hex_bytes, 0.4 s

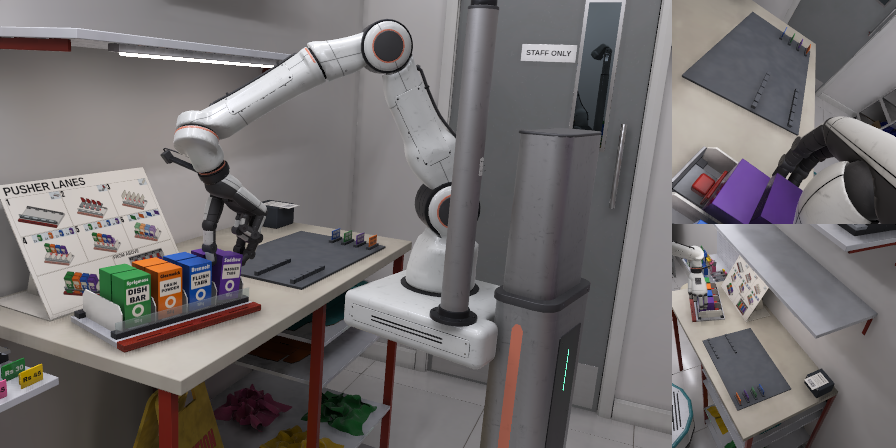R -222 391 1356, -8 99 -11, 65 14 75, 55, tips 22 27 177, 34 103 178, 9 103 178, -15 61 79, -31 59 72. Base. Camera 513, 1 22 98, 100 -5 0

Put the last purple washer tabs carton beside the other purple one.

8018007CB8008008008867FF7BD80380084C8018018488037FA7F78157F37FA810800800800
